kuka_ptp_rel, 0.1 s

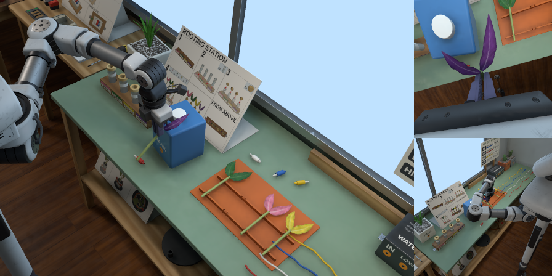R joints -52 99 79 128 81 91 107, 618 -82 234, 9 0 -100, -6 -100 0, 7. Torso joints 669. Base. Camera 83 -811 1156, 49 48 -72, 74 -67 6

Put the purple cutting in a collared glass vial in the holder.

PTP_REL {A1 -2.59, A2 -0.30, A3 -0.61, A4 1.53, A5 1.71, A6 -0.70, A7 1.53}
GRIP(0.0)
SET_base({forward -0.2, left 0.3, turn_left 0.00})
